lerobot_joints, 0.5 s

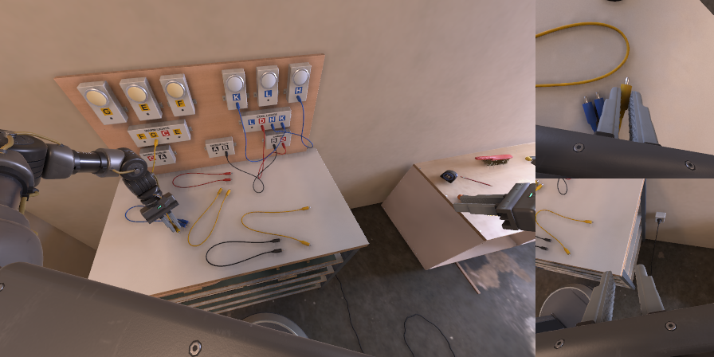R joints 76 83 -72 119 -55 8 81, 487 -390 332, 44 48 -76, 74 -67 0, 25. L joints 77 57 -122 82 -50 27 -7, 390 430 50, -26 -40 -88, -84 54 0, 11. Torso joints 873. Base. Head 12 50. Camera 126 16 745, 63 14 -77, 21 -98 0
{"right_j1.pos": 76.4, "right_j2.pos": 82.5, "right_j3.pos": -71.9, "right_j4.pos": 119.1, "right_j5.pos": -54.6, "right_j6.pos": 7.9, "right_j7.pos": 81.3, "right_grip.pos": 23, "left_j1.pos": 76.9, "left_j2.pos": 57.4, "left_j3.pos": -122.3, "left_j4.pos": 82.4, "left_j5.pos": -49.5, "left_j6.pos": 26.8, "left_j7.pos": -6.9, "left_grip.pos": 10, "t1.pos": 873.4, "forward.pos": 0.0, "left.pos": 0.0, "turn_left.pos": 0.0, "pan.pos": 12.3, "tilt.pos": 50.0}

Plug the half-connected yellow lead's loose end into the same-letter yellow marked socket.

{"right_j1.pos": 76.3, "right_j2.pos": 82.6, "right_j3.pos": -71.9, "right_j4.pos": 119.0, "right_j5.pos": -54.4, "right_j6.pos": 8.0, "right_j7.pos": 81.2, "right_grip.pos": 23, "left_j1.pos": 87.0, "left_j2.pos": 77.3, "left_j3.pos": -112.3, "left_j4.pos": 93.6, "left_j5.pos": -51.2, "left_j6.pos": 23.4, "left_j7.pos": 29.3, "left_grip.pos": 0, "t1.pos": 873.8, "forward.pos": 0.0, "left.pos": 0.0, "turn_left.pos": 0.0, "pan.pos": 12.3, "tilt.pos": 50.0}
